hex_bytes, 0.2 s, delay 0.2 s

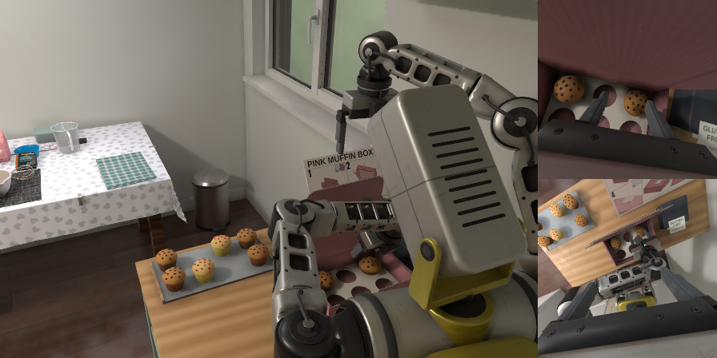R 215 384 856, 0 100 0, 97 0 23, 110. L 268 722 918, -22 85 48, 91 0 42, 63. Base. Camera 1711, 0 48 88, 100 0 0

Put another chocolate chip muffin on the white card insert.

8008008008008008000008065B37FB8017C980A66C800800800
